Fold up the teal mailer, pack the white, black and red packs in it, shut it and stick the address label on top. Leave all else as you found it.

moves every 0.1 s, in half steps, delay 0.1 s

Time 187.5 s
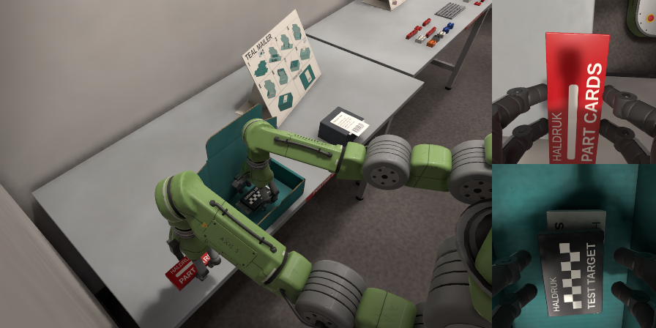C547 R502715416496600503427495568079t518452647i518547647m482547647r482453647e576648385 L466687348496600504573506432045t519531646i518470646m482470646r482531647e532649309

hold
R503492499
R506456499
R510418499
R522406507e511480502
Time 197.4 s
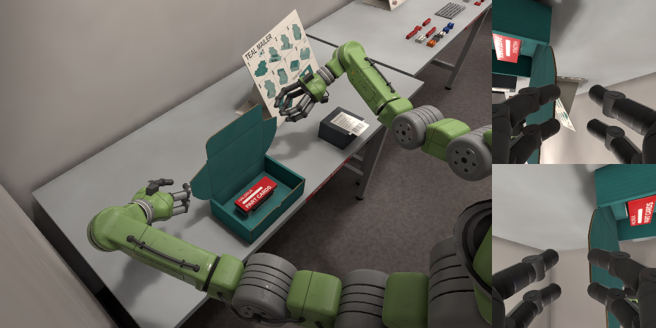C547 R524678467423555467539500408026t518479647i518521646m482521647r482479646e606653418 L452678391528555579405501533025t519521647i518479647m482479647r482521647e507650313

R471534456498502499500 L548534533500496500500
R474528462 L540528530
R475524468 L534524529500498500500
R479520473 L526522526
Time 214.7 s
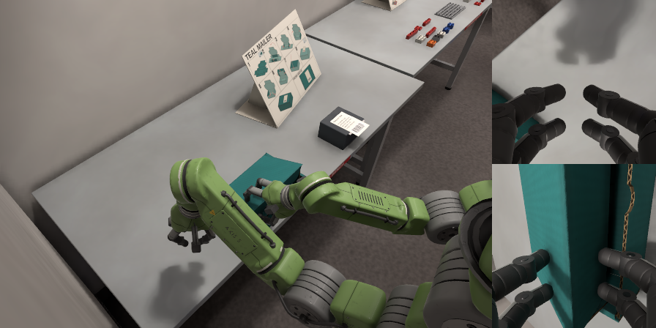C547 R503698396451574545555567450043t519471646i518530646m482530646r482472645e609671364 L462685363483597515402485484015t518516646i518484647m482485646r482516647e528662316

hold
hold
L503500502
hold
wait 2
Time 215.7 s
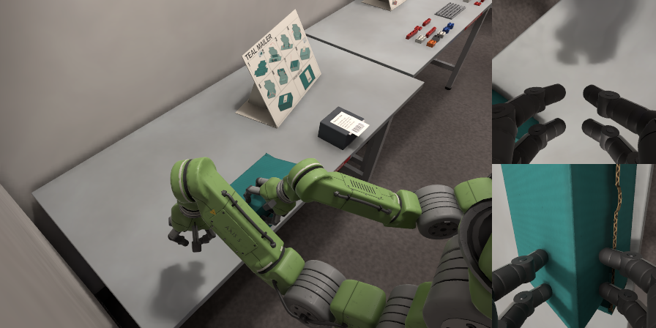C547 R505698394469591528567542438047t519469646i518531646m482532646r482469646e600665366 L462685363482597515403485484015t518516646i518484647m482485646r482516647e528662316

R509498494461500457500
R507502497460500458500m500499500r500502500
R507514497468500465500t500502500m500498500
R505522496474500474500r500504500
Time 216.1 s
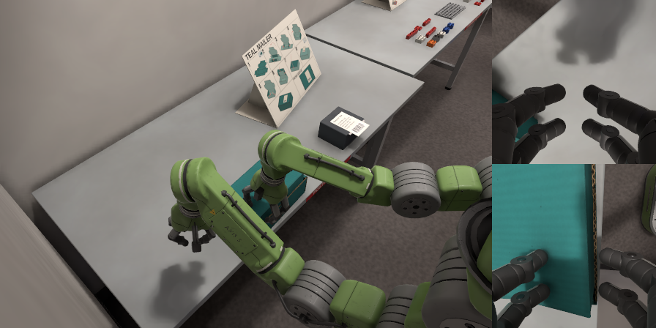C547 R507699392493600506573509432046t519470646i518531646m482531646r482468646e585652372 L462685363482597515403485484015t518516646i518484647m482485646r482516647e529662316

R507528497486500484500r500505499
R507524497494500494500r500505499
R507516497r500505499
Rr500501500
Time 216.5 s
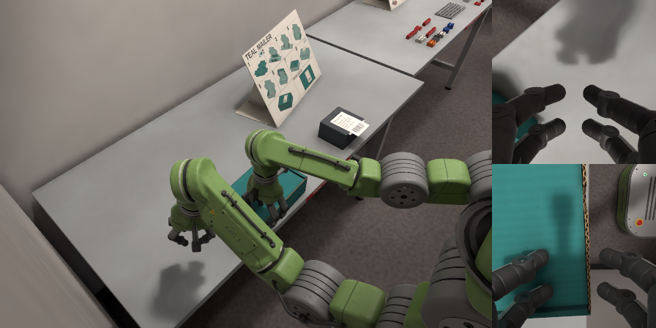C547 R507703392500600500573500432046t519469646i518531646m482530646r482473645e582651374 L462685363482597515403485484015t518516646i518484647m482485646r482516647e529662316

Rr500499501
R503500502
R509478508t500502499r500499500
R515450514r500499500
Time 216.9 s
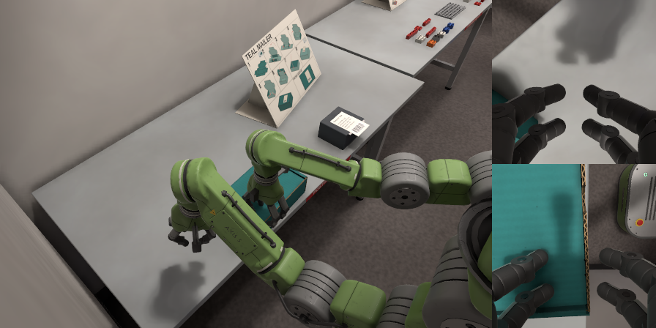C547 R508701393500600500573500432045t519471646i518531646m482530646r482472646e583650374 L462685363483597515402485484015t518516646i518484647m482485646r482516647e529662316

R517432518t500499500m500501500r500498500
R520430517t500498501r500497501
R520430517t500498501
R518436516
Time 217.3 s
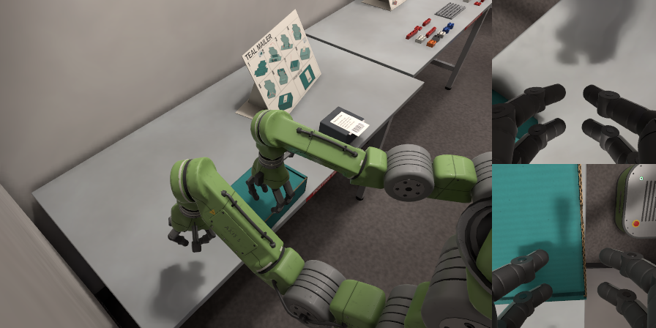C547 R511688396500600500573500432046t519469646i518531646m482531646r482469646e584644376 L462685363482597515403485484015t518516646i518484647m482485646r482516647e529662316

R512460510
R505484503
hold
hold
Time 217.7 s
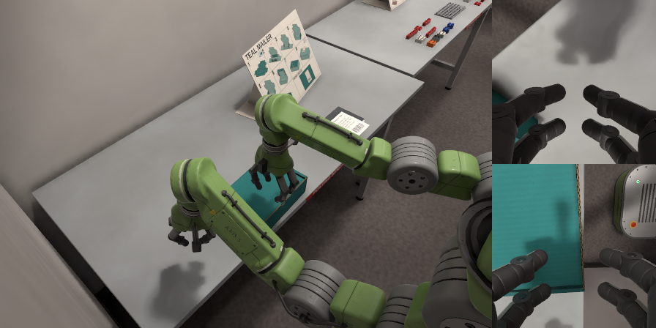C547 R512683397500600500573500432047t519469646i518531646m482531646r482469647e584641376 L462685363482597515403485484015t518516646i518484647m482485646r482516647e529662316

hold
hold
R504496500
R506496499
hold
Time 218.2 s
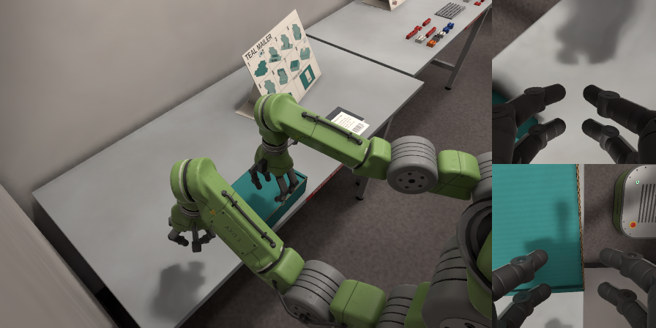C547 R513683397500600500573500432047t519469646i518531646m482531646r482469647e584641376 L462685363482597515403485484015t518516646i518484647m482485646r482516647e529662316

R503498499
hold
hold
B499501496
B497505485
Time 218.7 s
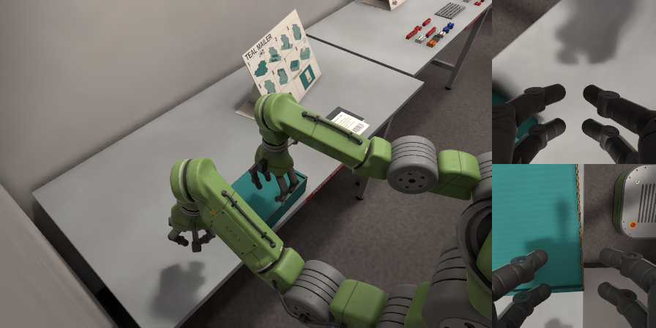C547 R513683397500600500573500432047t519469646i518531646m482531646r482469647e585641376 L462685364483597515402485484015t518516646i518484647m482485646r482516647e529662316

B494510470
B492514455
B490518442
B488522432
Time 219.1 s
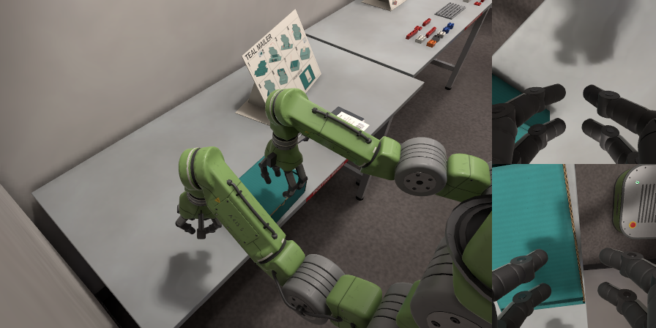C547 R525683404500600500563500422047t519469646i518531646m482531646r482469647e591641373 L469685378485597517401485498015t518516646i518484647m482485646r482516647e528662320

B487524427
B487524427
B488522430
B489520436
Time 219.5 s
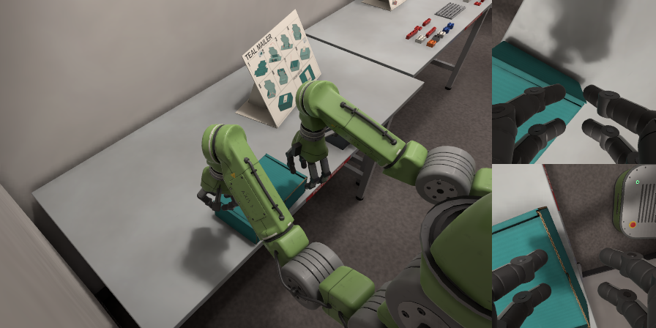C547 R542683410500600500545500411047t519469646i518531646m482531646r482469647e601641366 L483685395489597520403485519015t518516646i518484647m482485646r482516647e528662327

B490517447
B492513461
B496507477
hold
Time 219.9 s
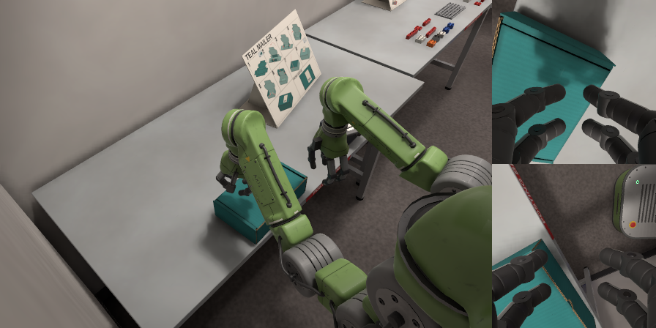C547 R551683411500600500536500407047t519469646i518531646m482531646r482469647e606641361 L490685403491597521405485528015t518516646i518484647m482485646r482516647e529662331

hold
hold
hold
hold
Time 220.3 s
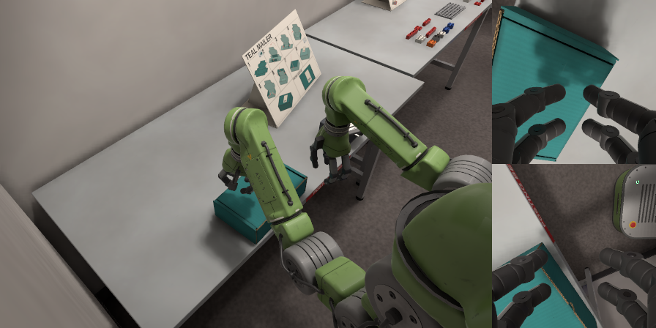C547 R551683412500600500536500407047t519469646i518531646m482531646r482469647e606641361 L491685404491597521405485528015t518516646i518484647m482485646r482516647e529662331

hold
R502498497
hold
hold
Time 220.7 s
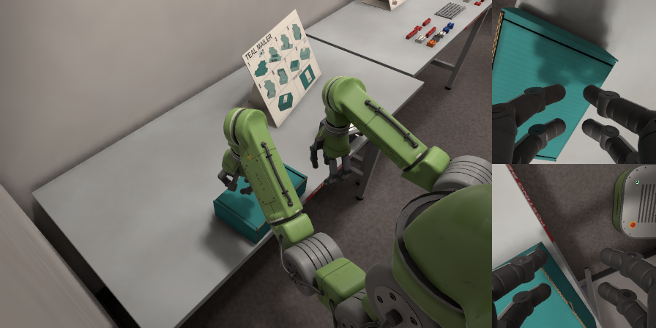C547 R551683411500600500536500407047t519469646i518531646m482531646r482469647e606641361 L490685403491597521405485528015t518516646i518484647m482485646r482516647e529662331

hold
R536498530489538517500t500501500i500499500m500499500r500501500 L503498499496466495500t500502500i500498500m500498500r500502500
R569498560479576534500t500507500i500493500m500494500r500507500 L503498499493434489500t500508500i500493500m500492500r500507500
R588498577471596543500t500511500i500489500m500489500r500512500 L504496500492420486500t500509500i500492500m500491500r500508500
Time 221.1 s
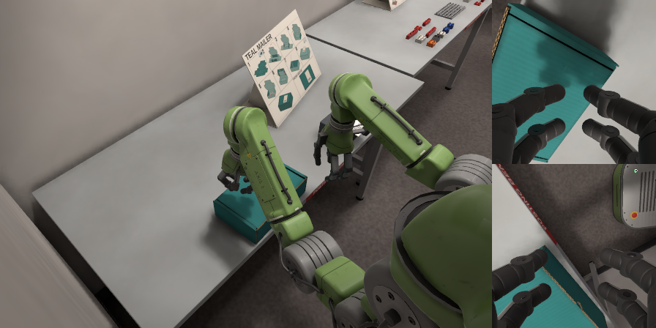C547 R556683417488599494511496401043t519471646i518530646m482530646r482471647e613641364 L490685403491598516401489506020t518518646i518482647m482482646r482518647e529659333

R590498578471596543500t500511500i500489500m500489500r500512500 L506496502491418487500t500506500
R585500575471594543500t500502500i500497500m500497500r500504499 L503496499490418486500
R583500571473594542500t500506498i500492498m500492498r500508497 L500498500491418485500
R582500568473596542500t500502500i500497500m500497500r500502500 L498498499492418486500
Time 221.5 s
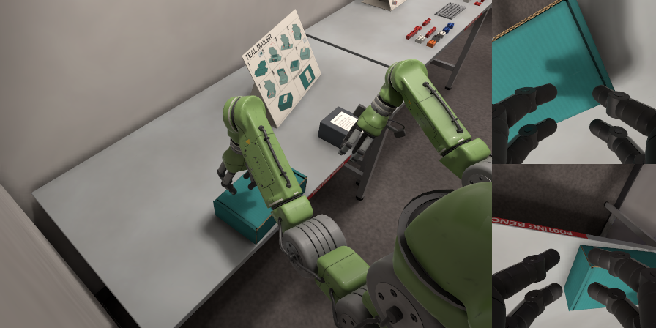C547 R576683436449586497445465424021t519481645i518519645m482519645r482483645e629644366 L491685404496600503418498443032t518524646i518476647m482475646r482524647e528650336

R580498567473596542500t500502500i500497500m500497500r500503500 L498498496493422489500
R580500567472594541500t500499501i500501501m500501501r500498501 L499496497495450492500
R580500567472594541500t500501500i500498500m500499500r500501500
R579502566473596542500t500505499i500493498m500493498r500506498
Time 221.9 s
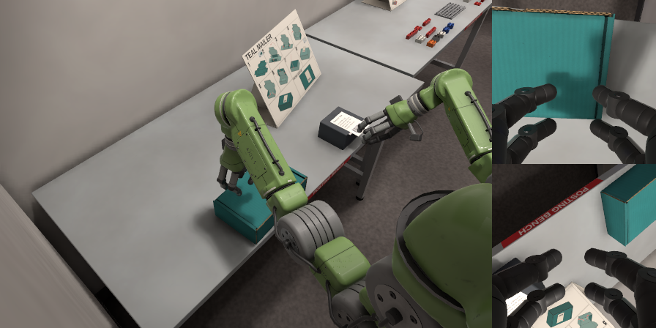C547 R592682451432570522427434482019t519482646i518517646m482517646r482483646e640649361 L491685403500600500438500422032t518524646i518476647m482475646r482524647e526644338

R577502565473596542500t500501500i500499500m500499500r500501500
R575500564473596542500t500499501i500502501m500502501r500498501
R570498561475590539500
R543498537485558524500m500502501 L499500497
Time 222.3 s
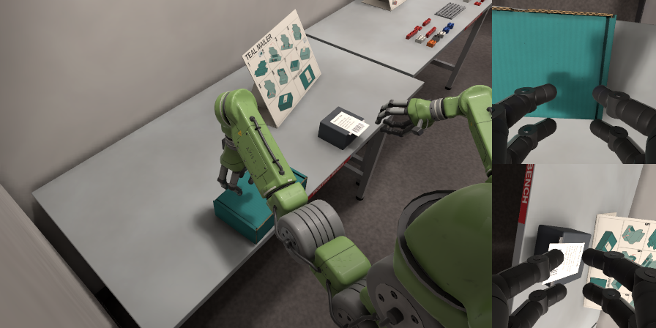C547 R607682465438558554456418537019t519483647i518517646m482517646r482483646e644653355 L491685403500600500437500422032t518524646i518476647m482475646r482524647e526644338

R515500514
R500500500
hold
hold
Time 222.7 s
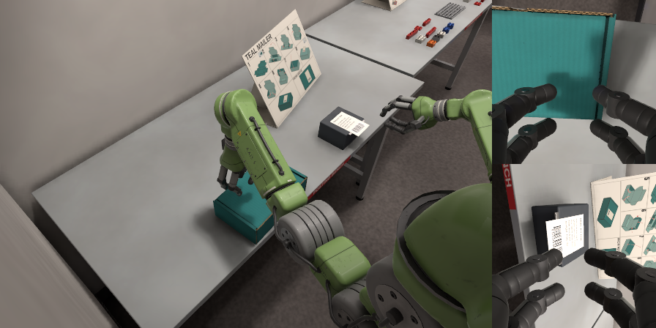C547 R608682466440557556458418539019t519482647i518517647m482518647r482483646e644653354 L491685403500600500437500422032t518524646i518476647m482475646r482524647e526644338

hold
R497498498 L500498496
hold
hold
R499498497
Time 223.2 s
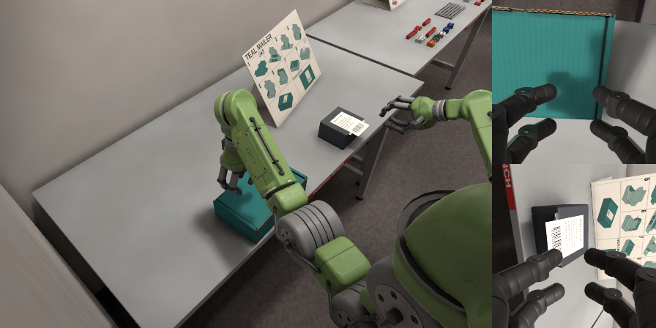C547 R607682466440557556458418539019t519482647i518517647m482518647r482483646e644653354 L491685403500600500437500422032t518524646i518476647m482475646r482524647e526644338

L499498497
hold
R498508499502500504500
R496524502508500510500
R494536506515500514500
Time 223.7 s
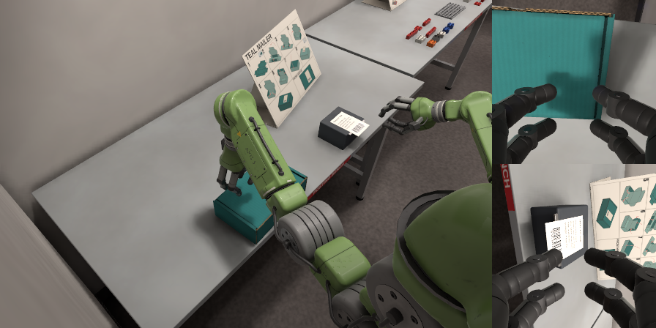C547 R606685467438553558461415536019t519482647i518517647m482518647r482483646e644655353 L490685403500600500437500422032t518524646i518476647m482475646r482524647e526644338

R493540507516500515500
R493542507515500517500
R494542506515500517500
R494542506515500517500
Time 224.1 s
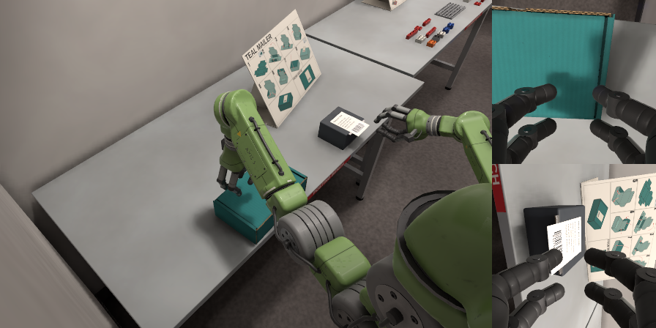C547 R605693469432538563472408526019t519482647i518518647m482518647r482482646e644662352 L490685403500600500437500422032t518524646i518476647m482475646r482524647e526644338

R494540506515500517500
R490544508517500518500
R488552511520500520500
R483546515517500518500
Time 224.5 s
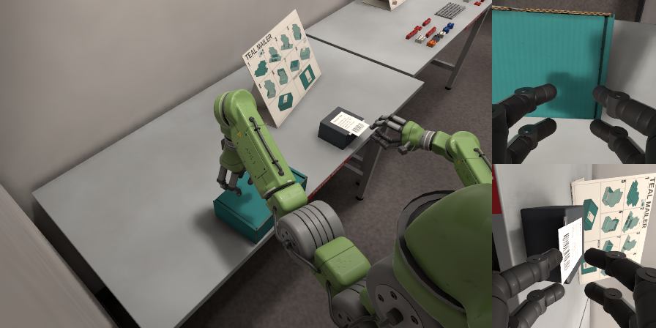C547 R602702471428523565483403516019t519482647i518518647m482518647r482482646e645668355 L490685403500600500437500422032t518524646i518476647m482475646r482524647e526644338

R482526517511502512500
R479510518
R480504516502500504500
R478500517
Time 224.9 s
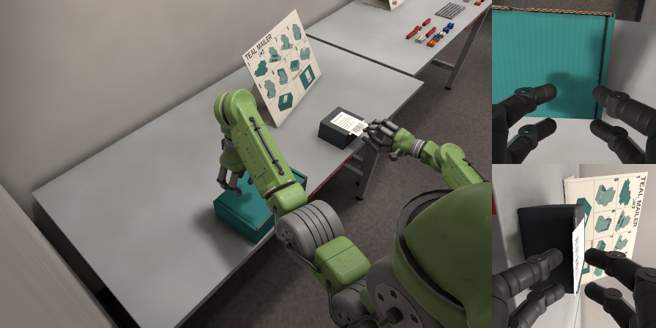C547 R598706476427515567489401510019t519482647i518518647m482518647r482482646e644670360 L490685403500600500437500422032t518524646i518476647m482475646r482524647e526644338

R478500517502500501500
R484500514502500501500
R492500505
hold
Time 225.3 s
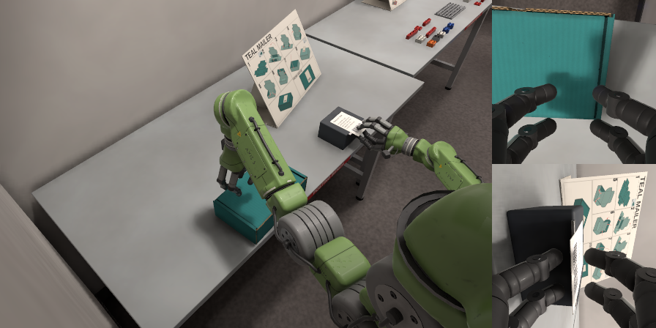C547 R595706478427514567490401510019t519482647i518518647m482518647r482482646e643670364 L490685403500600500437500422032t518524646i518476647m482475646r482524647e526644338

hold
hold
hold
Rt500503500i500497500m500497500r500502500
Rt500506500i500495500m500495500r500504500
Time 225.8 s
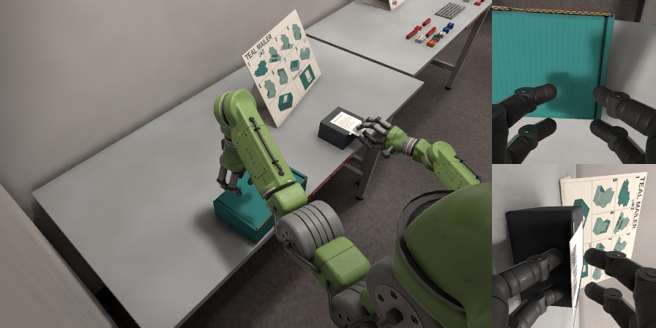C547 R595706478427514567490401509019t519482647i518517647m482518647r482482646e643670364 L490685403500600500437500422032t518524646i518476647m482475646r482524647e526644338

Ri500495500m500495500r500504500
Rt500506500i500495500m500495500r500504500
Rt500506500i500495500m500495500r500504500
Rt500506500i500495500m500495500r500504500
